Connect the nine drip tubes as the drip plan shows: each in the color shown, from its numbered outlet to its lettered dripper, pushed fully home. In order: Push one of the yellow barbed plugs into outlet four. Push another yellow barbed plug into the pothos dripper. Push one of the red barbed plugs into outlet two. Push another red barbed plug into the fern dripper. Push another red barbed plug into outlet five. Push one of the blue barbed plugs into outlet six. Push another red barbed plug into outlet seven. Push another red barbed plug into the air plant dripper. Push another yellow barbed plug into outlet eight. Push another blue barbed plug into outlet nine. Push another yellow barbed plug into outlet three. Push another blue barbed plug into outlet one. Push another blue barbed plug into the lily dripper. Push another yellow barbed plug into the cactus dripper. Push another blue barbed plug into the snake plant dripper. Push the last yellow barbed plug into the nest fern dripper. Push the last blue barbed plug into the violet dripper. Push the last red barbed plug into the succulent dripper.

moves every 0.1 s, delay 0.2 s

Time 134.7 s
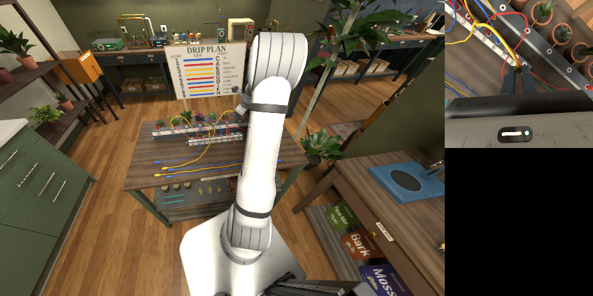C549 R519639423472590535562489578011e524532330 E474549

R497541507505508515500
R499537505504506511500
R500526503502503506500
R500513501501501503500
hold
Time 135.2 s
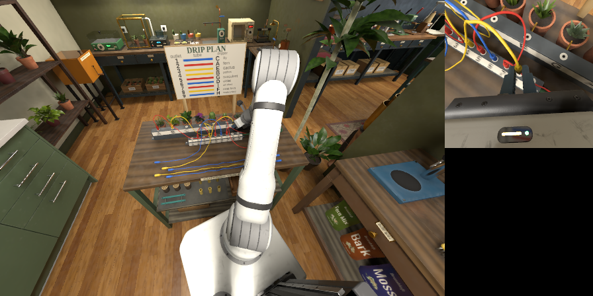C549 R516659427457578546573499569011e529542342 E474549

hold
hold
hold
hold
hold
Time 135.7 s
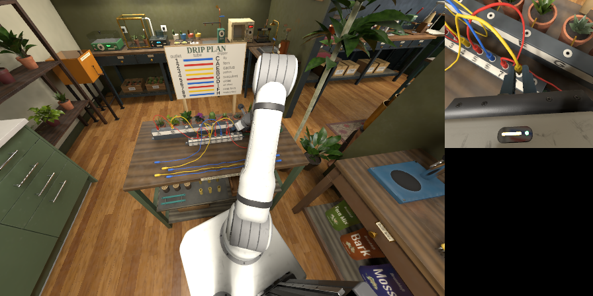C549 R516660427456577547573500568011e530542343 E474549

hold
R499506500
R498512500
R498516500
R500516500
R500515500
R500513500
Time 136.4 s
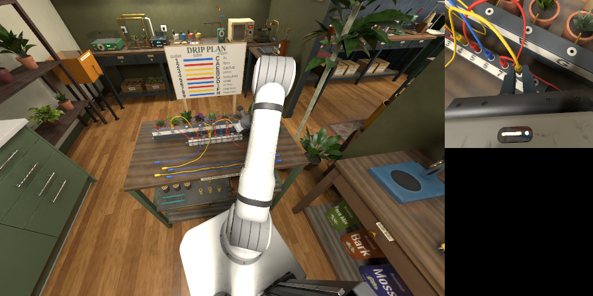C549 R516665427456577547573500568011e530545346 E474549

R500508500
hold
hold
hold
R500508500
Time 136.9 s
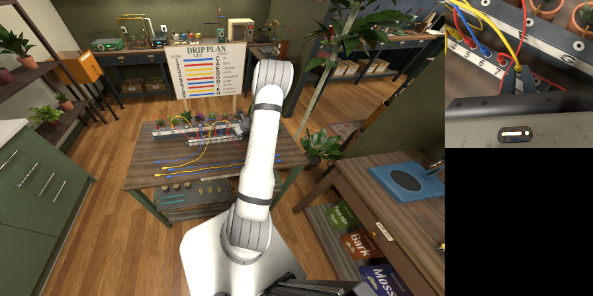C549 R516669427455576547573500569011e531547348 E474549

R500513500
R500516500
R500518501
hold
hold
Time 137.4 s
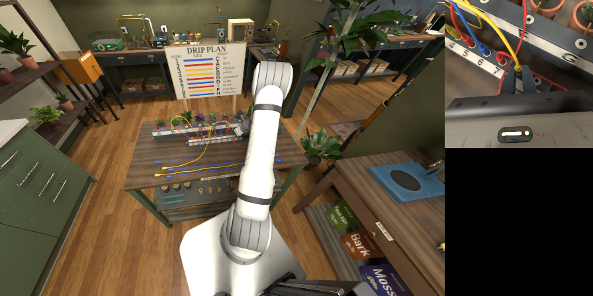C549 R516671428455575548573500569011e531549350 E474549

R500508500
R500503500
R500502500
hold
hold
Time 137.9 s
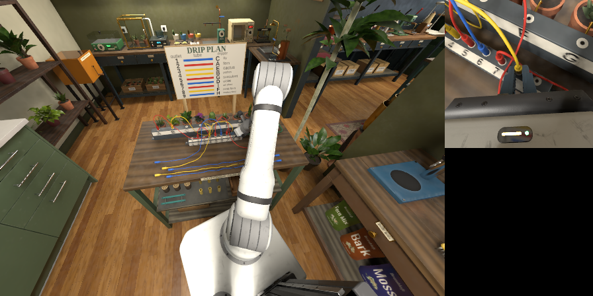C549 R516671427455576547573500569011e531549349 E474549

R500502500499501499510
R500502500499501499509
R500501500
hold
hold
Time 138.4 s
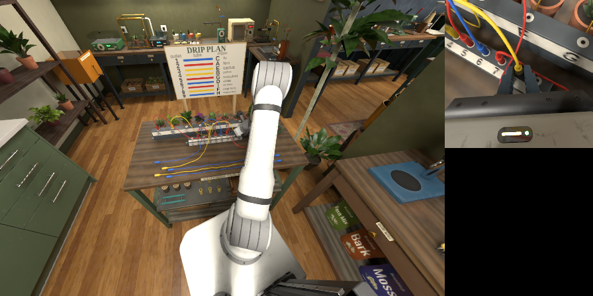C549 R516671427456577547573500568021e530549349 E474549

hold
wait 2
R505489496
R509478491500499499500
R513467486498496494500
R512464485496494489500
